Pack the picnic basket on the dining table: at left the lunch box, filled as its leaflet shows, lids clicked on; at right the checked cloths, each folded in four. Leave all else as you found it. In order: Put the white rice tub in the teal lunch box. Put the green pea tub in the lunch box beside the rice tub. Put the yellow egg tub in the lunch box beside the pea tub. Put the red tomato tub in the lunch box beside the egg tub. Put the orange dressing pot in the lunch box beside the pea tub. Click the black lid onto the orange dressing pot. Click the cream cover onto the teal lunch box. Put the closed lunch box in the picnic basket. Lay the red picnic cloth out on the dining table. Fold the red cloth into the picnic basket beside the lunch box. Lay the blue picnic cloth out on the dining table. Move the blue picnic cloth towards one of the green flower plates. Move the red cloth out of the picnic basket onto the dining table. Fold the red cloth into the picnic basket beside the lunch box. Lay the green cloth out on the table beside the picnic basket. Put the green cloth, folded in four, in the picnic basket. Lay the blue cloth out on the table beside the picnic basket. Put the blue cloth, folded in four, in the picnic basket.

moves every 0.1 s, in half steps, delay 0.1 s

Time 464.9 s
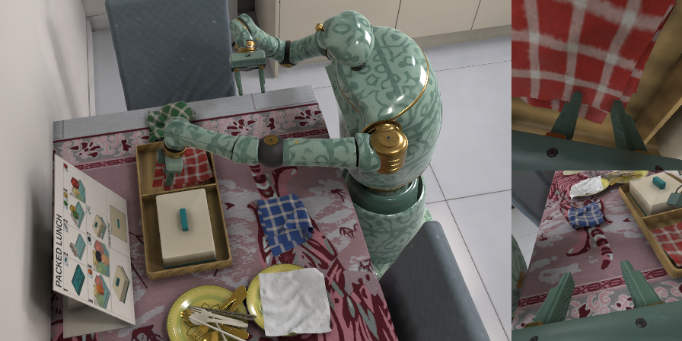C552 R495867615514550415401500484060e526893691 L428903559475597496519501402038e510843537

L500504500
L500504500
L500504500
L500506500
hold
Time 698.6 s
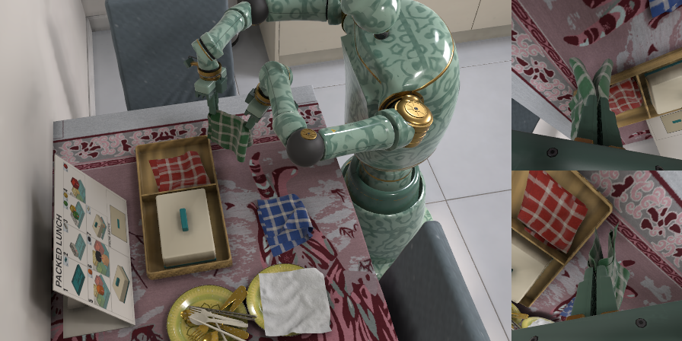C552 R465857586500598481547516587003e497818660 L491857572464593502452483414002e529796500

R478498499488524510500 L459496479489524512500
R478498497488524510500 L457496479488524510500
R478498497488524510500 L457496479488522510500
R478498497487524512500 L457498479487524512500
R476498499487524512500 L459498479487524512500
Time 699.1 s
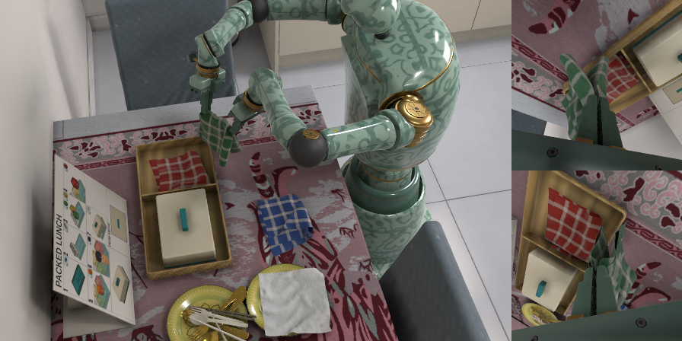C552 R459857586485595472563530572003e498821664 L479857566455589502436469429002e531795498

R476496499488524510500 L459496481488524510500
R478496499488524510500 L459496481488524510500
R478498499488524510500 L457496479489524512500
R478498499488524510500 L457496479489524512500
R476496499490524510500 L457498479487524512500
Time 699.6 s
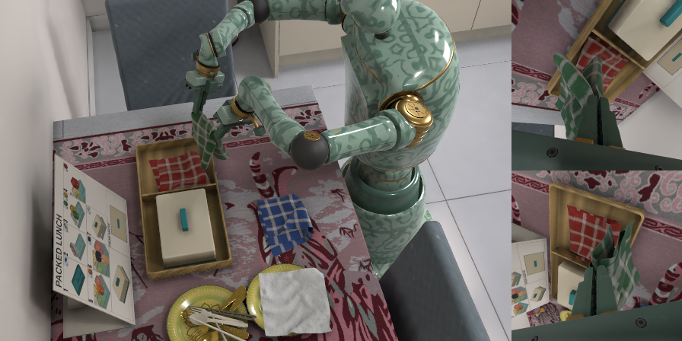C552 R452856586470590467573543552003e499824668 L468856561448585503426456449002e532795497

R476496499489524512500 L457498481487522512500
R472498498487522512500 L455498482489520512500
R466500497487520512500 L450498483489518512500
R460500494489516514500 L446500483489516512500
R455500492489514514500 L442500484489514514500
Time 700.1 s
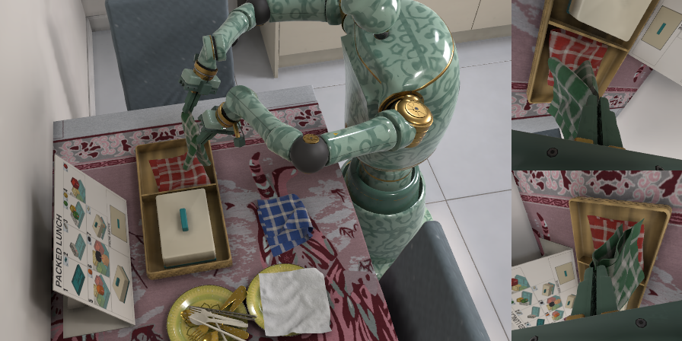C552 R442856585453581465576557531003e499827668 L453856556439579505424443469002e531798497

R451500492488512516500 L438500483488512516500
R447502491488510516500 L434500484488510516500
R445502488488510516500 L434500484488510516500
R445502488488510516500 L434500484488508518500
R445500490490508516500 L436502484490506516500
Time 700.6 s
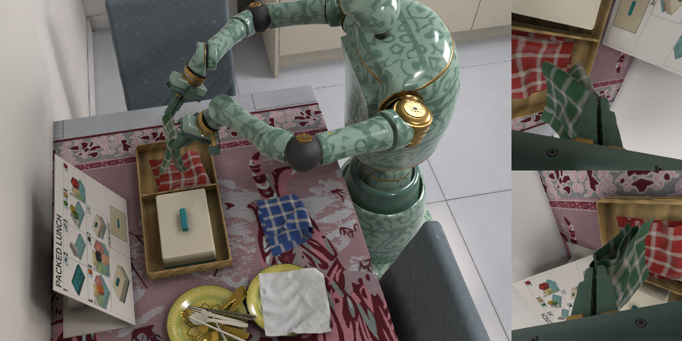C552 R429857582441571463570568519003e499831663 L436857552430571503430431482002e528802502

R445500490490506516500 L437500487492506517500
R445502490493504515500 L439502487493504515500
R445502488495504515500 L442502486495502513500
R445502488495502513500 L444500486497500514500
R445502490498502512500 L447502489498500512500
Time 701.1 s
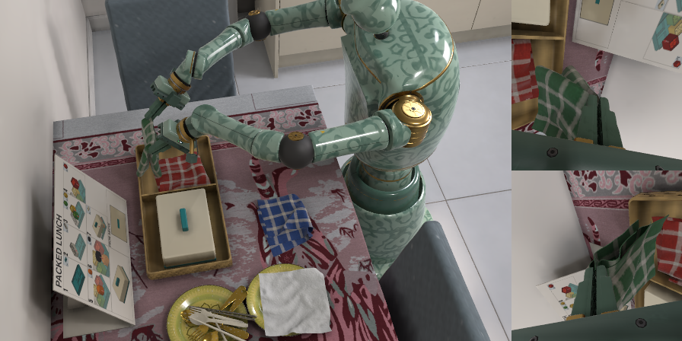C552 R414858579431561461562578513003e499832655 L420858549421562502438422488002e524809510

R449504491498502512500 L449504489498500512500
R453506490498500512500 L453506490498500510500
R459508491498500510500 L459508491498500510500
R462510494498500508500 L463510492498498510500
R471512494498500508500 L471514494498498508500
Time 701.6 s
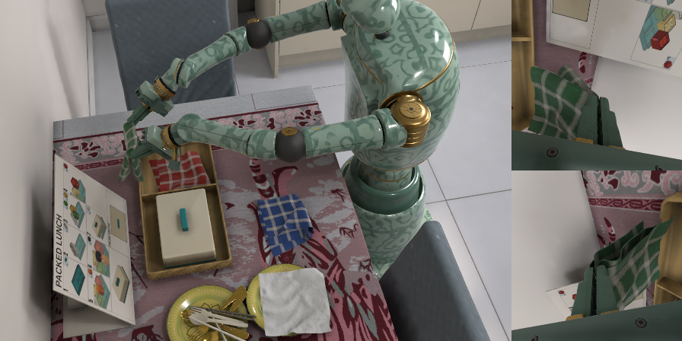C552 R401860577427555460555583511003e499830643 L407860547417555501445417490002e521817522

R478516495499502506500 L477516495499500506500
R484518497499502504500 L484516497
R490520500501500504500 L490520498499498504500
R496518501 L496518499
R500516502 L500516500
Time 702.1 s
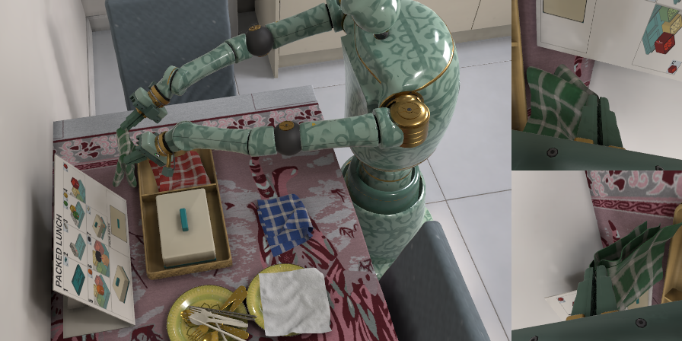C552 R397866576425552459552585511003e501830636 L403865546415552501448415490002e521824532

R500510500 L500512498
R502508500 L502508498
L502504500
hold
hold
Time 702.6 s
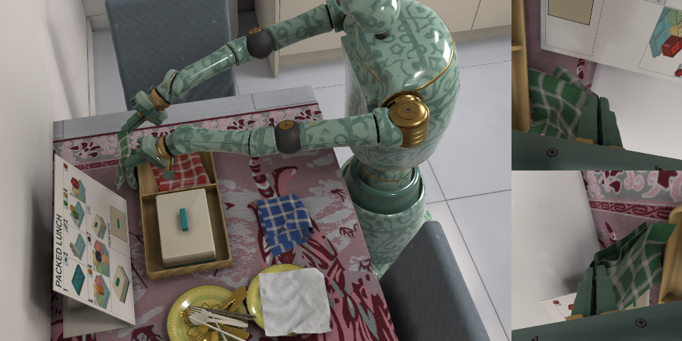C552 R397868576425552460552585511003e501831635 L403868546415552501448415490002e521825534

hold
hold
hold
L500496498
hold
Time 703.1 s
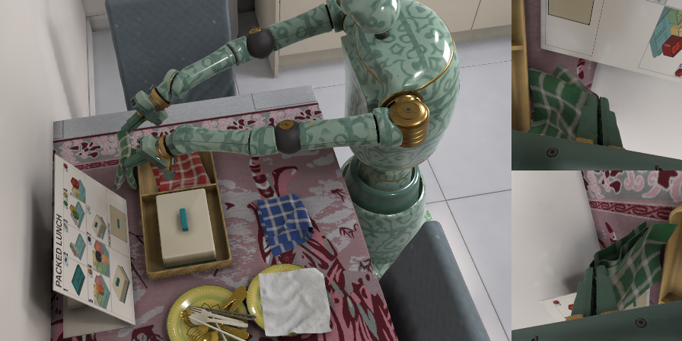C552 R397868576425552460552585511003e501831635 L403868546415552501448415490002e521825534

hold
hold
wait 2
R503494503500502500500 L504492501
R505490505 L506488499500500500500
R509486506 L510484500500500498500
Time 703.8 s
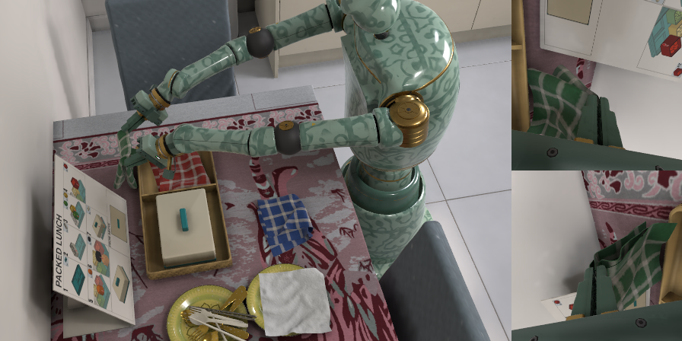C552 R398867576424552460552584510003e501831637 L404866546415552500448415490002e521824531

R513486505500502498500 L516486501
R517490508501502496500 L520490502501500496500
R521496507 L522498501
R523502507500500498500 L524502503501500496500e503480466
R523508509501500496500 L526506503e505482468
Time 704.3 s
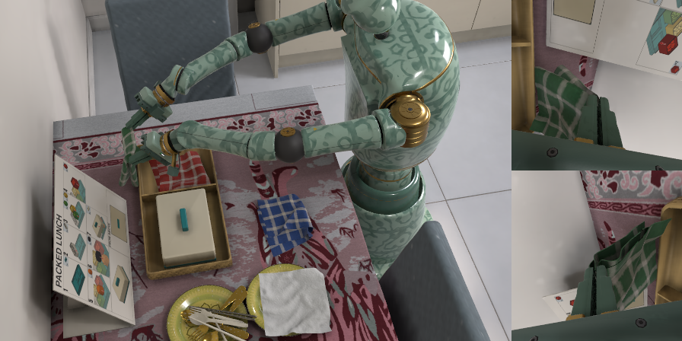C552 R402865577425553461554583510003e500834645 L408865547416554501446417489002e521819521

R523508507 L526508503501500496500
R523510507501500496500 L524510501
R521514507 L522514501501500496500
R519516506501500496500 L520516502501500496500
R519518506 L520518502501500496500
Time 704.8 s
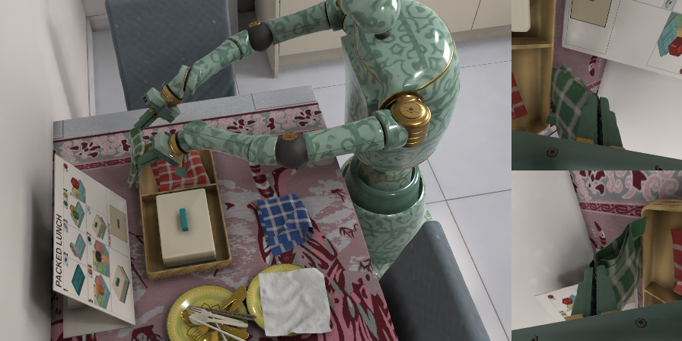C552 R408868578427556460557582511003e500837650 L414868548418557502443418488002e522817515

R517518506503502497500 L520518502501500496500
R513516505 L516514501
R511512504500500498500 L512510501498498498500
R507506504500500498500 L506506499
hold
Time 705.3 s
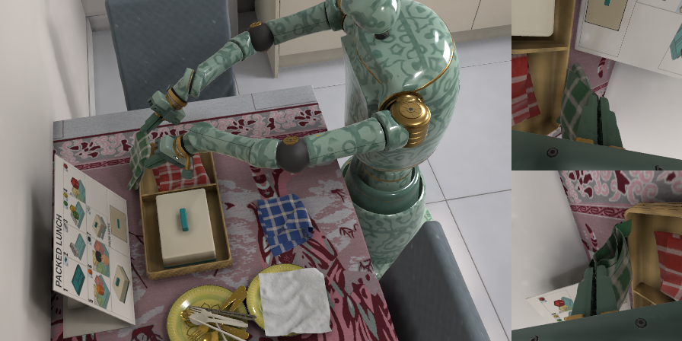C552 R411872579428558461559580511003e501840652 L417872548419559502441420488002e523818513

L502500498500500500500
hold
hold
R505496503 L506496501
R511494504500500498500 L512494501500500498500
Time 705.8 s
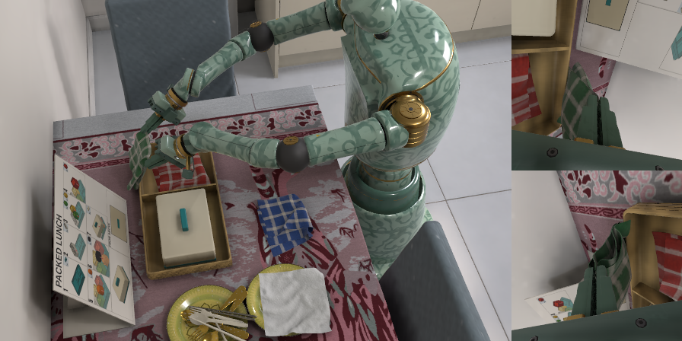C552 R412872579428558461559580511003e501840653 L418872549419559502441420488002e523818513

R517490506501500496500 L518490502501500494500
R521488507501500494500 L522488505499500494500
R523490507501500494500 L523490505499500494500
R523492507503500495500 L523492505501500494500
R523496507503500495500 L523496505501500494500
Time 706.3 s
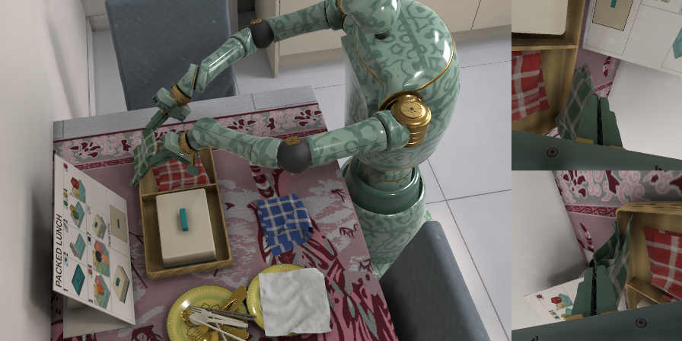C552 R417870580431562462562577513003e501840657 L423870550422563503437423488002e524814509

R522498505501500494500 L523498505501500494500
R517500506501502494500 L520500504501500494500
R513502505 L514502503
R508502502500500498500
hold
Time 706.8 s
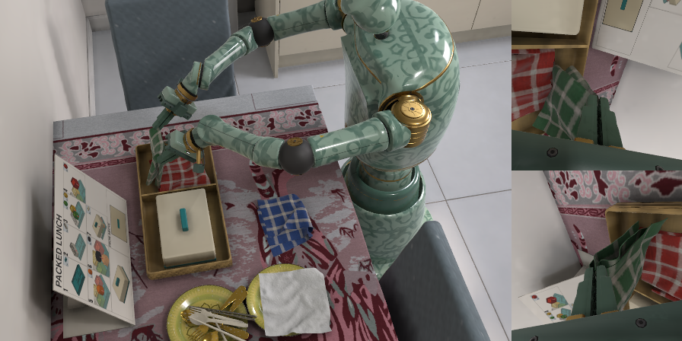C552 R421870581434565462565575513003e502840659 L427870550425566503435426487002e525812507

hold
hold
hold
hold
hold
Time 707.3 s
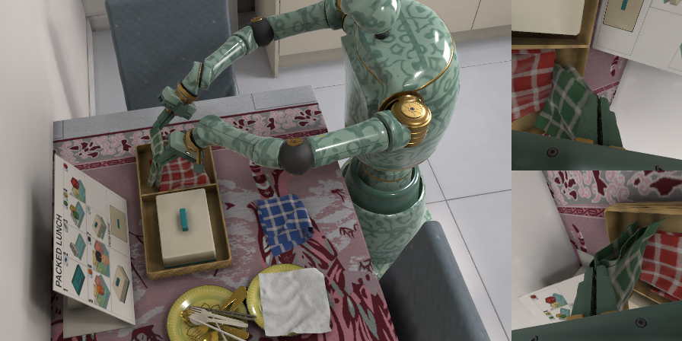C552 R421870581434565462565575513003e502840659 L427870550425566503435426487002e525812507

hold
hold
hold
hold
hold
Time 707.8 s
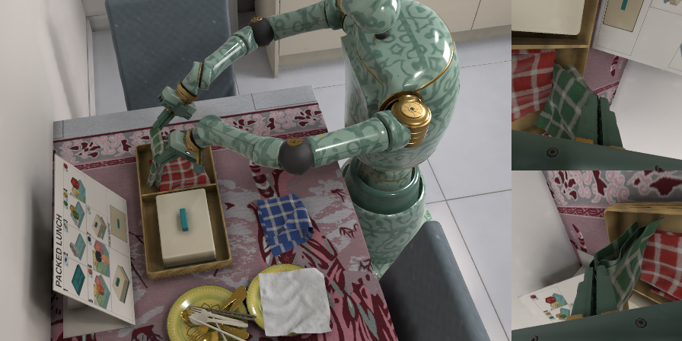C552 R421870581434565462565575513003e502840659 L427870550425566503435426487002e525812507

hold
hold
hold
hold
hold
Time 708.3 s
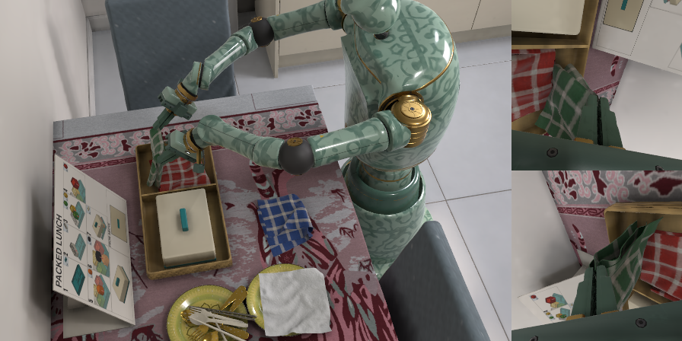C552 R421870581434565462565575513003e502840659 L427870550425566503435426487002e525812507

hold
hold
hold
R494498499 L497498497
R486498497500500502500 L489498496498500502500
R478496497499500506500 L478498495497500505500
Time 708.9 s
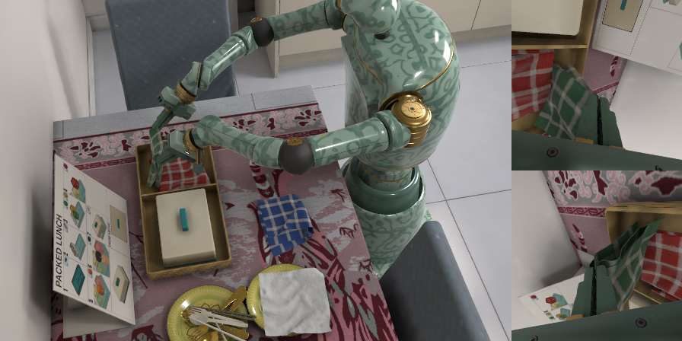C552 R419870580433564462565575513003e501840658 L425870550424565503435425488002e524813508

R474496497498500508500 L473498494496498507500
R477500495498500508500 L475500495498498508500
R480504496499502506500 L481504494499500506500
R488508498 L491510496499500504500
R498512500500500502500 L498514500
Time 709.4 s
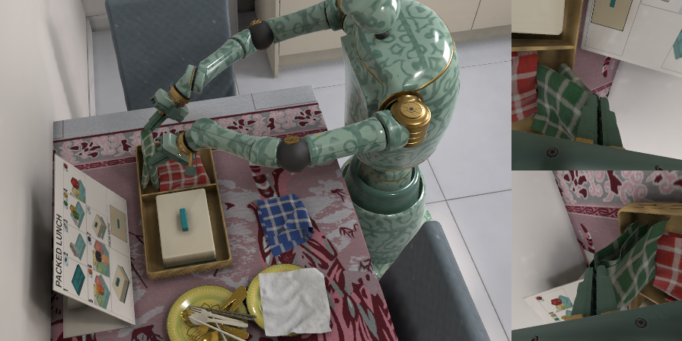C552 R414871579430561462561578512003e501839654 L420871549421562502439422488002e523816512

R508516502 L508514502
R515514505500500498500e501504513 L516512503500500498500
R523510505501500494500 L524510503501500496500
R529508506501500494500 L530508504499500494500
R531508507502500492500 L531508507500500492500
